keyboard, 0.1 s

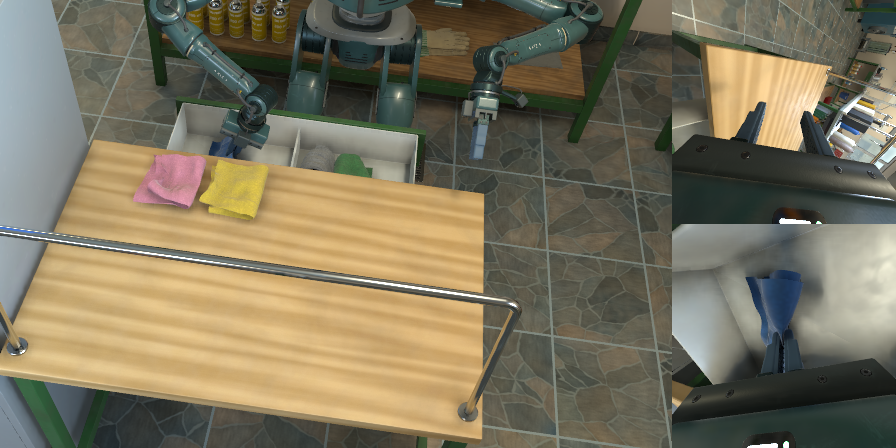R -162 1490 1370, -37 93 4, 92 38 -11, 4. L 399 1253 1181, -10 65 -75, -8 -76 -65, 49. Base. Camera 2210, 6 79 61, 100 -7 0

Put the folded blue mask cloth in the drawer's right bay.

R> d2 f1 x3
